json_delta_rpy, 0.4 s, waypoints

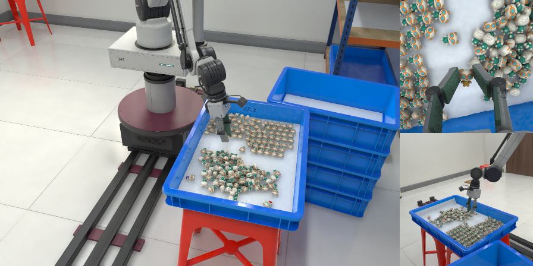R 548 463 533, 4 25 -97, 99 -10 1, 22. Base. Camera 1601 645 1324, -78 -21 -59, -26 97 1

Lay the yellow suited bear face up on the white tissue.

{"arm": {"position": {"x": -35.1, "y": 13.3, "z": -46.3}, "rotation": {"roll": 1.5, "pitch": 0.3, "yaw": -0.8}, "grip": 0.13}, "base": {"forward": 0.3, "left": 0.0, "turn_left": 0.0}}
